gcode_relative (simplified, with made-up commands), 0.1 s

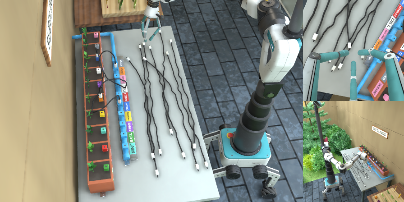R 623 -343 965, 17 20 -97, 97 13 20, 27, tips 0 -20 200, 17 10 199, -17 10 200. Base. Camera 602 1166 2294, 0 -62 -78, -100 0 0

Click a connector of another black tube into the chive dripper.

G91 G1 X-0.1 Y-4.7 Z-9.6 A-2.5 B1.3 C3.8 S27.0
